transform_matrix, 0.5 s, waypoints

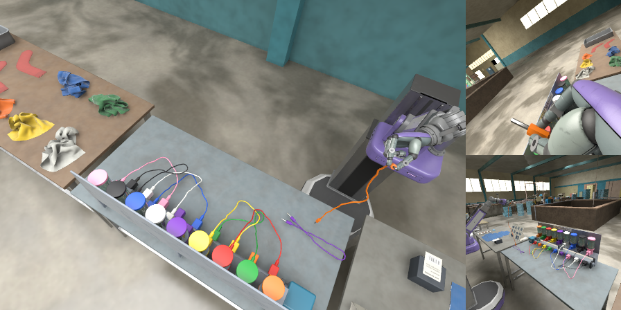R 631 -155 719, 94 5 -34, 5 -100 1, 0, tips 17 36 121, 16 59 122, 7 33 70, -8 28 64, -17 31 56. Base. Camera 1222 -362 1309, -50 -26 -83, -54 84 6
matrix: 0.341 0.055 0.938 0.631 0.023 -0.999 0.050 -0.155 0.940 0.005 -0.342 0.719; gripper: 0.000; thumb: 0.017 0.036 0.121; index: 0.016 0.059 0.122; middle: 0.007 0.033 0.070; ring: -0.008 0.028 0.064; little: -0.017 0.031 0.056
base: 0.000 0.000 0.000

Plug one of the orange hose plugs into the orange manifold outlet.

matrix: 0.343 0.046 0.938 0.685 0.021 -0.999 0.041 -0.161 0.939 0.006 -0.344 0.707; thumb: 0.018 0.051 0.115; index: 0.019 0.042 0.116; middle: 0.007 0.033 0.069; ring: -0.008 0.028 0.063; little: -0.017 0.031 0.057
